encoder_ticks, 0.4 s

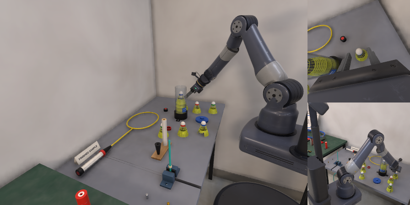R joints 20 44 94 -99 -23 -107, 616 -108 113, 66 18 -73, 26 -96 1, 50. Torso joints 468. Base. Camera -30 882 526, 66 -66 -36, -72 -69 -6
2275,2548,3119,920,1782,825,50,468,0,0,2048

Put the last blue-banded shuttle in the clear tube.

2261,2600,3090,987,1790,768,43,468,0,0,2048
